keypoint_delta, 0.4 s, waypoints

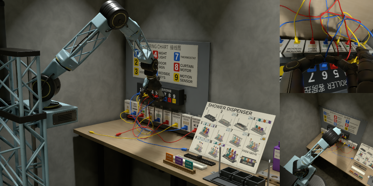R 98 474 2292, 15 88 45, -74 -20 64, 3, tips 0 -20 159, 30 100 175, 0 7 161, -30 99 175. Base. Camera 700, 0 18 98, 100 0 0

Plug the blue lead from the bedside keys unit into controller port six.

R505501506495498504502500498t500522487i500499500m500472477r500499500 B500500500
